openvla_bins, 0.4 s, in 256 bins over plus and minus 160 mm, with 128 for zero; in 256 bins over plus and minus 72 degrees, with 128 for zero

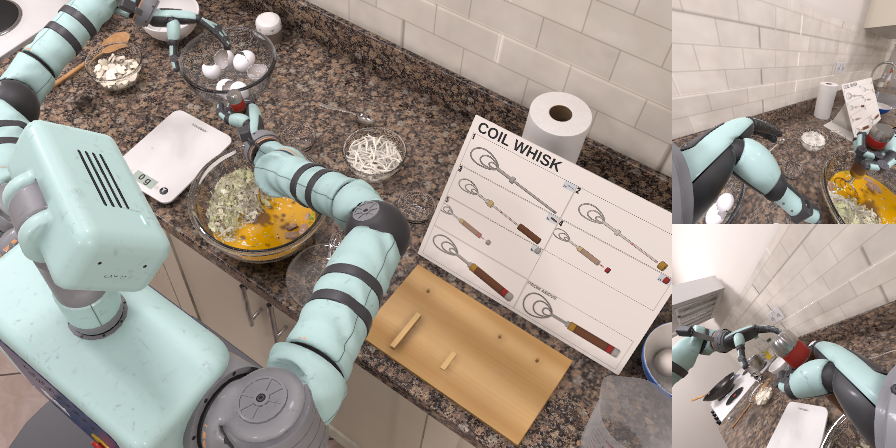R -219 -206 1324, -92 -22 33, 37 -75 55, 0, tips 18 50 94, 19 33 59, 5 31 55. L -253 -316 1372, 43 88 20, -83 47 -31, 81, tips 13 15 101, 17 -93 102, 4 -94 103. Base. Camera 1197, -2 -58 -81

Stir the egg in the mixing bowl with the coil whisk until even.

82 137 122 128 128 128 0 128 128 128 128 128 128 128 128 128 128 128 128 128 128 128 255 128 128 128 128 128 128 128 128 128 128 128 128
